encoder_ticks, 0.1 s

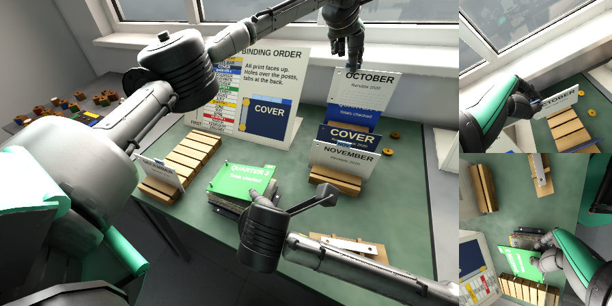R joints 71 3 -91 112 27 -84 -135, 373 212 834, 58 76 -31, 1 -38 -92, 0, tips 15 40 124, 23 54 125, 6 52 125, -10 43 56, -22 42 51. L joints 102 24 -79 50 71 -62 42, 763 154 980, 4 -23 -97, -99 -16 0, 0, tips 15 -40 124, 24 -53 126, 6 -53 125, -10 -42 56, -22 -42 51. Torso joints 190. Base. Head 38 36. Camera 152 54 1239, 52 50 -70, 60 -79 -12
2854,2083,1009,3320,2355,1093,513,0,15,40,124,23,54,125,6,52,125,-10,43,56,-22,42,51,3211,2316,1149,2614,2854,1343,2524,0,15,-40,124,24,-53,126,6,-53,125,-10,-42,56,-22,-42,51,190,0,0,2048,2480,2454

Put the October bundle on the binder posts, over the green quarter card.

2854,2079,1010,3312,2356,1095,511,0,15,39,124,23,55,126,6,54,125,-10,43,56,-21,41,51,3236,2364,1178,2671,2888,1275,2512,0,18,-63,114,21,-42,120,6,-43,119,-10,-42,56,-21,-41,51,190,0,0,2048,2480,2454
